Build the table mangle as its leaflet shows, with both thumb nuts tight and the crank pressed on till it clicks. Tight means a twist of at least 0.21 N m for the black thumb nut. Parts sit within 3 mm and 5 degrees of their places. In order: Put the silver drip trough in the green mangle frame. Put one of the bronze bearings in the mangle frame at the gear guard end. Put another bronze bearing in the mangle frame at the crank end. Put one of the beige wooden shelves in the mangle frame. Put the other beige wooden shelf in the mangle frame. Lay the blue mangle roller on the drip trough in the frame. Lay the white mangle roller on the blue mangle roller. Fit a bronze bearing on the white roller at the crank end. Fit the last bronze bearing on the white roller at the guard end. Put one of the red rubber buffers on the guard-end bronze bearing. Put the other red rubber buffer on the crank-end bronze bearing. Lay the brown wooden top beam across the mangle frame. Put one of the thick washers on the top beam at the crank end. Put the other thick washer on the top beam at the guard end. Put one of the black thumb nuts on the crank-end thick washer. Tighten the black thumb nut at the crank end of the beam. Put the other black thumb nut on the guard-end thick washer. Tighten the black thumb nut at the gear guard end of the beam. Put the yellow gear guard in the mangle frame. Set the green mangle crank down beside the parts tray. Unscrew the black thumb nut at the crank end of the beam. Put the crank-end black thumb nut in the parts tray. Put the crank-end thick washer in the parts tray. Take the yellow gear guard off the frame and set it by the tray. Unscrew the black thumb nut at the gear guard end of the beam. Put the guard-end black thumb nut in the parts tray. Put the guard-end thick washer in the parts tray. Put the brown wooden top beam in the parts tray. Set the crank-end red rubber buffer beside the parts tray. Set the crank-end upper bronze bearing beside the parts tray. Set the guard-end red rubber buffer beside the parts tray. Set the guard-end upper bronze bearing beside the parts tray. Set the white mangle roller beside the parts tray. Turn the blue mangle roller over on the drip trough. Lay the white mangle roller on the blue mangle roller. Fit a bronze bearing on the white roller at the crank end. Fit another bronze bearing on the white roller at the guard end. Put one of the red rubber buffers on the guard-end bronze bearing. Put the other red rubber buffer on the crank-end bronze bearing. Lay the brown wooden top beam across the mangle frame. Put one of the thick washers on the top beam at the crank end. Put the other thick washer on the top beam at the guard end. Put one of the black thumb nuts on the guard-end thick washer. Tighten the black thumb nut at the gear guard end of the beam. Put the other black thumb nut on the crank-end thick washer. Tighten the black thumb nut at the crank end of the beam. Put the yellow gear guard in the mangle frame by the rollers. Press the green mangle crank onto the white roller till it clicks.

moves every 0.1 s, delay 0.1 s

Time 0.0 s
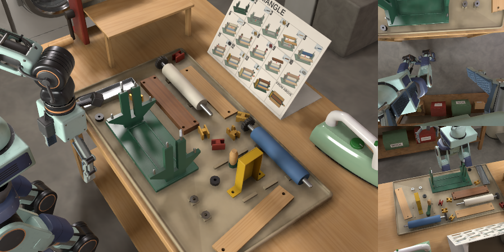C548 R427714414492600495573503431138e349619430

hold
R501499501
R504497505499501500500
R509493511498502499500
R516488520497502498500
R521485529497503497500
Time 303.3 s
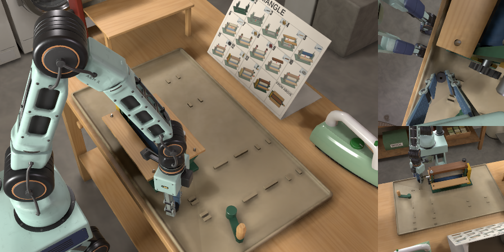C548 R486768417499600500534500594027e442623408

hold
hold
R500500500500500500515
R500500500500500500513
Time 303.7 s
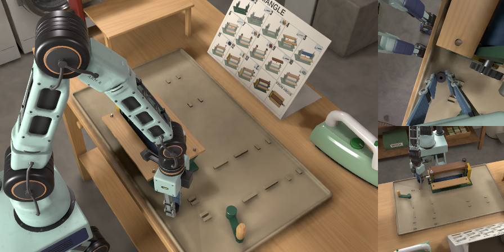C548 R486769417499600500534500594032e442623408

hold
hold
R500498500
R500491500
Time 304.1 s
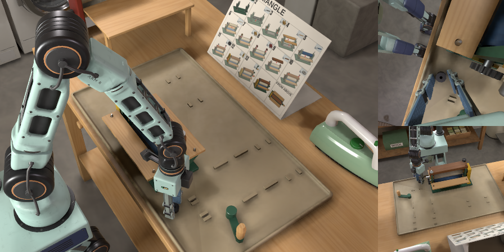C548 R486768417499600500534500594041e442623408

R500481500500501500500
R499467500500505500500
R500457500500510500496
R500451500500513500500
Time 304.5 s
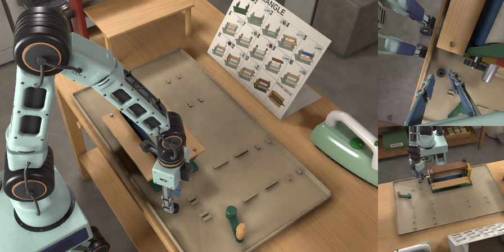C548 R486755417500600500541500591041e430619405

R500449500500514501500
R501449504500514501500
R502450510500514500500
R503454520500514500500
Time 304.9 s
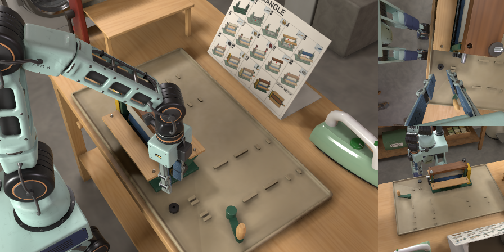C548 R487731420501600500561500579037e414616401

R504459528500514501500
R506466536500513501500
R507473541500513501500
R506479541500512501500
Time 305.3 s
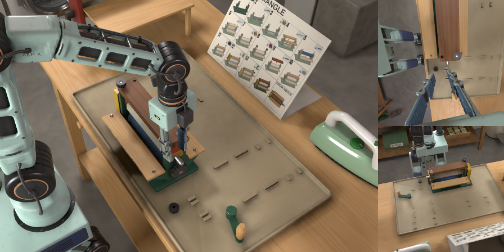C548 R489717435500600499575501566037e413616402

R506484538500511501500
R505493528500508500500
R503501519501506500500
R502505510
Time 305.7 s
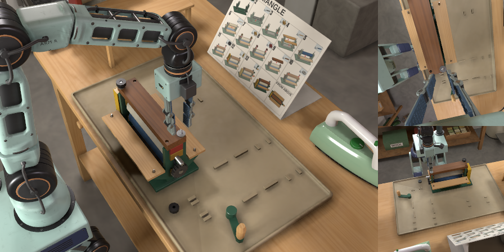C548 R491714446499600499582501557037e418617405

R501505504
R500504501500500500500
hold
R500501500
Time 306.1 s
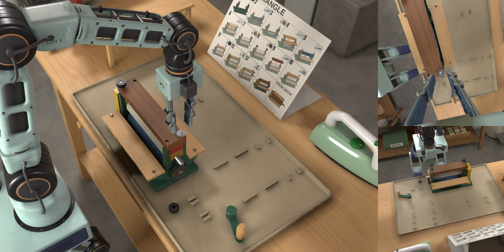C548 R491716447499600499583501556037e419617406

R500501500
hold
hold
R500507500
R500513500
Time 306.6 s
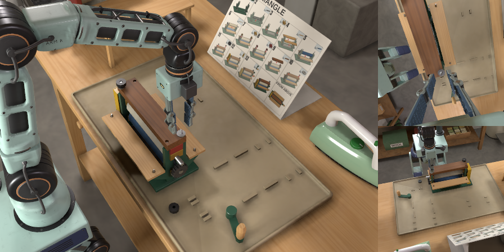C548 R491717447499600499583501557037e420617406

R500515500
R501513500
R500509500
R500505500
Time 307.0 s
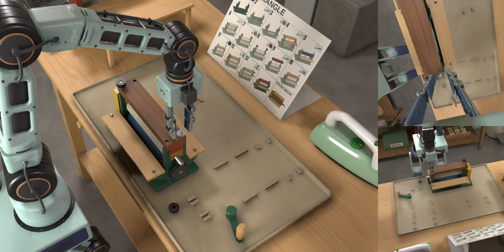C548 R491723447499600499583501557037e422617407

R500503500
hold
R500502500500500500464
hold
